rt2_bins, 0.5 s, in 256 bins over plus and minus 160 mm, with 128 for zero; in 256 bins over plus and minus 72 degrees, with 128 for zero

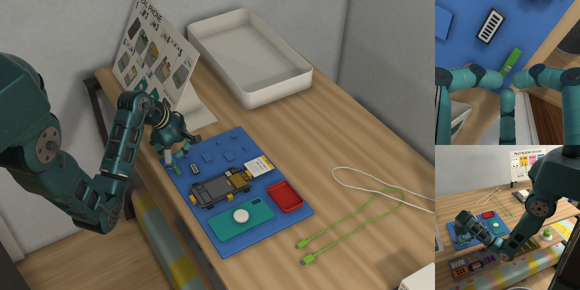R 476 18 46, 0 0 -100, -85 53 0, 13, tips 0 -15 136, 13 7 137, -13 7 137. Base. Camera -262 -603 1041, 60 38 -70, 49 -87 -5

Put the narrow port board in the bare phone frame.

0 126 128 117 128 128 128 232 128 128 128 128 128 128 128 128 128 128 128 128
